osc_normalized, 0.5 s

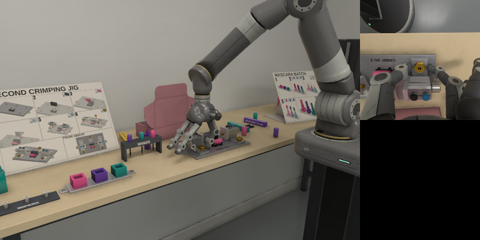R 374 -343 893, -1 0 -100, 100 -7 -1, 35, tips 0 -31 176, 30 125 156, 0 27 178, -30 124 157. Base. Camera 1048 453 1283, -56 -78 -27, -81 58 0

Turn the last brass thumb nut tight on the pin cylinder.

[0.131, 0.067, 0.016, -0.002, -0.019, 0.000, 0.55, 0.000, 0.000, 0.000, 0.000, 0.000, 0.000, 0.000, 0.000, 0.000, 0.000, 0.000, 0.000, -0.001, 0.000, -0.001]
